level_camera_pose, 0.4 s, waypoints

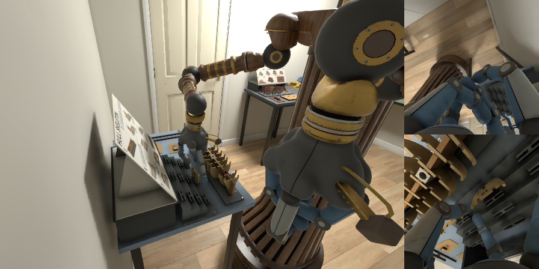R -25 538 722, -4 99 10, -92 0 -39, 11, tips 0 -16 179, 146 0 158, 0 15 179, -146 0 157. L 162 288 212, 1 100 0, -73 1 -68, 4, tips 0 16 166, -25 0 113, -1 -7 177, 15 0 151. Base. Camera 645, 2 49 87, 100 -4 0
R494635431496599510408500461011t500500500i500500500m500500500r500500500 L540572303501600500427501432004t500500500i500500500m500500500r500500500 B500500500

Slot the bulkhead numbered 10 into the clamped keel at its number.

R494639430496599510408500461011m500500499 L540572303501600500427501432005t500501502i499500500m500499499r502500498
